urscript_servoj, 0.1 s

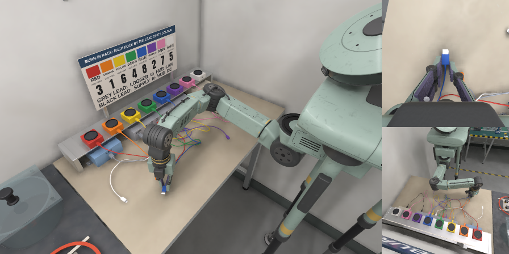R joints 4 100 -77 107 103 -99 -18, 523 363 888, 0 0 -100, 84 55 0, 15. Torso joints 580. Base. Camera 150 638 1582, 49 -56 -67, -76 -66 -1
servoj([0.0653, 1.7390, -1.3447, 1.8588, 1.7983, -1.7322, -0.3186])
rq_move(224)
set_torso([0.580])
set_base([0.000, 0.000, 0.0000])

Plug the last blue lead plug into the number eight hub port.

servoj([0.1138, 1.7786, -1.2859, 1.8619, 1.8566, -1.7726, -0.2465])
rq_move(239)
set_torso([0.582])
